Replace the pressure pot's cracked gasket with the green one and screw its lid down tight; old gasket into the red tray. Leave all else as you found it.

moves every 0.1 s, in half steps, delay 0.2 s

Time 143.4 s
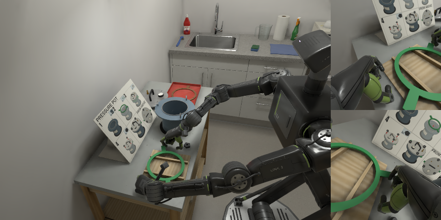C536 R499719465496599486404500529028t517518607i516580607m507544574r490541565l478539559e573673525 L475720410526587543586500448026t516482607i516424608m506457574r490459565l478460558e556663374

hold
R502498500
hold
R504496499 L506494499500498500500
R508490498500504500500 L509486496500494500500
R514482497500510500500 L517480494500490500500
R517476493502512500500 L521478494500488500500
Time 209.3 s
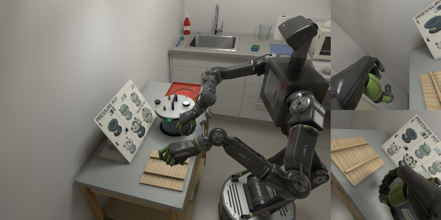C536 R519695474500600500400500491029t514525624i523568625m506570625r490543556l478542551e565658550 L497672399456590495589544510024t517480606i517426608m506456574r490460566l478461559e602668368

R479420567500490498500
R479426567500490500500
R482448555500492500500
R488468541500494500500
R494486522
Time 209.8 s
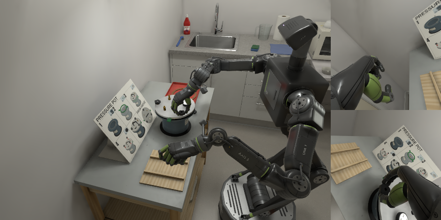C536 R513674490500600500402500481029t514525624i523568625m506570625r490543556l478542551e566647563 L497672399456590495589544510024t517480606i517426608m506456574r490460566l478461559e602668368

hold
hold
hold
R502512502
R502524500
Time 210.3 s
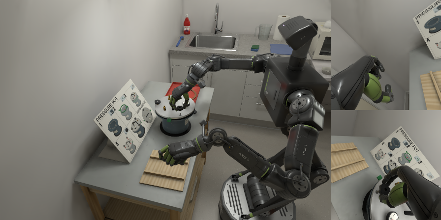C536 R512672494500600500402500479029t514525624i523568625m506570625r490543556l478542551e567645567 L497672399456590495589544510024t517480606i517426608m506456574r490460566l478461559e602668368

R498522500e500504498
R498514500
R502506500
R508502498
R509502502t502512497i500495499m500493498
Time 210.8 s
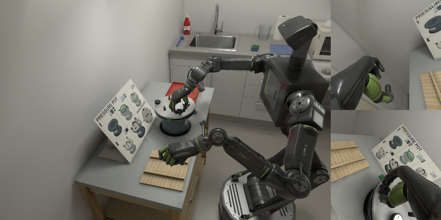C536 R511677493500600500402500479029t514525624i523568625m506570625r490543556l478542551e567647567 L497672399456590495589544510024t517480606i517426608m506456574r490460566l478461559e602668368

R507502507t502514496i500494498
R502502508t502516496i499493498m500492498
R499502506
R498500502t501510498i499496499m500494498
R500500500t500512497i499495499m500494498
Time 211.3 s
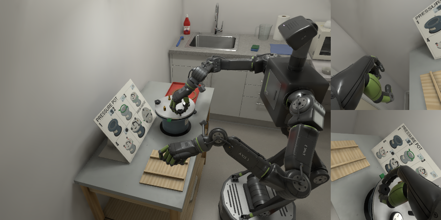C536 R512677494500600500402500479028t515525624i523567625m506570625r490543556l478542551e567647568 L497672399456590495589544510024t517480606i517426608m506456574r490460566l478461559e602668368

R500500500t500514497m500493498
Rt501517496i499494499
hold
hold
R500506502
R500512502500504502500
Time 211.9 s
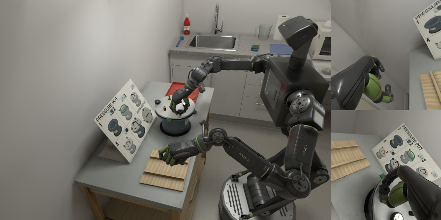C536 R512677494500600500402500479028t515525624i523567625m506569625r490543556l478542551e567647567 L497672399456590495589544510024t517480606i517426608m506456574r490460566l478461559e602668368

R501510504500528502500
R501504504500552500500
R500502502500564500500
R500498502500562502500
R501498504500540502500
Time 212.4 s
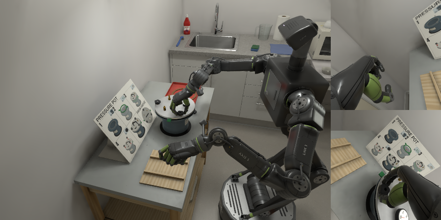C536 R512680494500600500400500499029t515525624i523567625m506569625r490543556l478542551e566648564 L497672399456590495589544510024t517480606i517426608m506456574r490460566l478461559e602668368

hold
hold
R500498502t501512497i500496499m500494498
R498500500t500504499i500498499m500498499
R487502507t500499500i500501500m500501500
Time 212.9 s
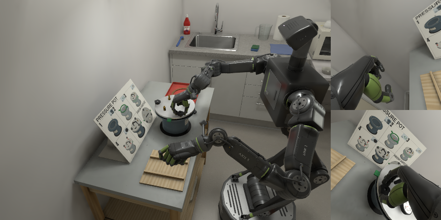C536 R512680493500600500404500529028t514525624i523567625m507569625r490543556l478542551e564648557 L497672399456590495589544510024t517480606i517426608m506456574r490460566l478461559e601668368

R475504509t500498500i500504500m500504500
R470504492t500498500i500507501m500507501
R476502470t501502499i500508500m500506500r500498504l501498502e492486459
R520500465t502506499i500506500m500504500r500499504l500498505
R566496475r500498507l500499504
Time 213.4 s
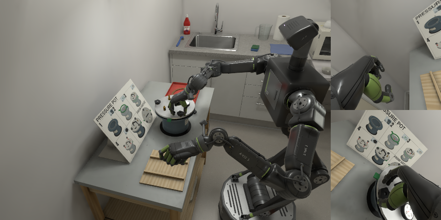C536 R508681493500600500404500529044t513512625i523570625m507572625r490543556l478542551e564648554 L497672399456590495589544510024t517480606i517426608m506456574r490460566l478461559e601668368

R561496508l500499503e503498524
R529494543r500500504l500500502e505482546
R522498559t500500501m498494499r500500502e509488553
R522500557m497489498r500500502l500500502
R485500548i498492500m498489498r500500502
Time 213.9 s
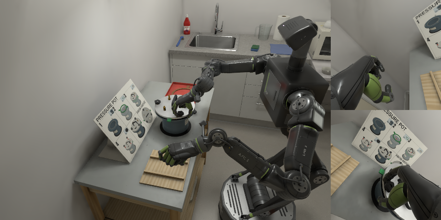C536 R515681491499600500404499528048t515518624i524576625m509586626r490540563l478539556e564646557 L496673398457590495589544510024t517480606i517426608m506456574r490460566l478461559e602668368

R445498529i498489500m500497500r500500502l501500502
R448498494i500496500m500501501
R472500463i501500500m500504501
R482498449i501502500
R485498448t509506500
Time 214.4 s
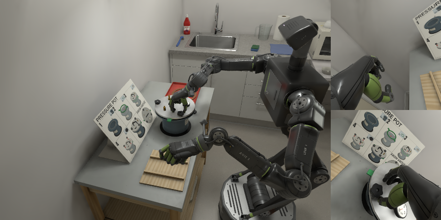C536 R509681499500600500404500529043t512516625i523574625m506574625r490541566l479539559e565646561 L497672399456590495589544510024t517480606i517426608m506456574r490460566l478461559e602668368

R522498457t510511500e496496470
R564498473t505508499e499498496
R557496511t500501500l500499501
R529496545t498499500
R522498561m499494499
